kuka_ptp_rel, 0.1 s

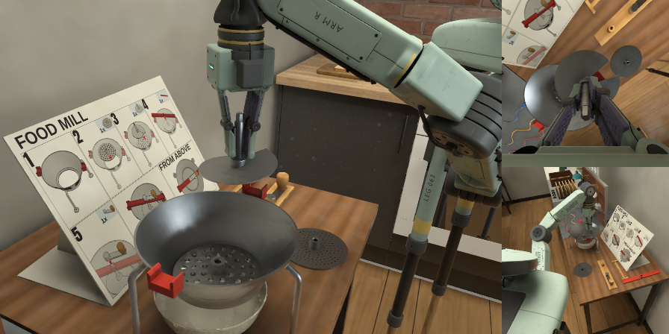R joints -20 123 76 63 64 116 52, 731 -168 251, -1 0 -100, -96 27 1, 12. Torso joints 546. Base. Camera 1091 298 497, -58 -69 -44, -78 62 4

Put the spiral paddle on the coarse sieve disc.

PTP_REL {A1 0.36, A2 -0.77, A3 1.14, A4 -3.22, A5 1.74, A6 -0.22, A7 4.07}
GRIP(0.0)
